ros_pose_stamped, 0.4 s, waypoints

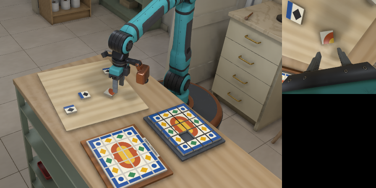R 661 92 926, 0 1 -100, -93 -38 0, 53. Camera 1524 989 1824, -60 -53 -60, -71 70 9
pose: {position: {x: 0.6607, y: 0.0924, z: 0.9256}, orientation: {x: -0.830, y: 0.558, z: 0.003, w: 0.002}}
gripper: {position: 0.0529}

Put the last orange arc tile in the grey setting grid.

pose: {position: {x: 0.6729, y: 0.0534, z: 0.9108}, orientation: {x: -0.803, y: 0.596, z: -0.002, w: 0.000}}
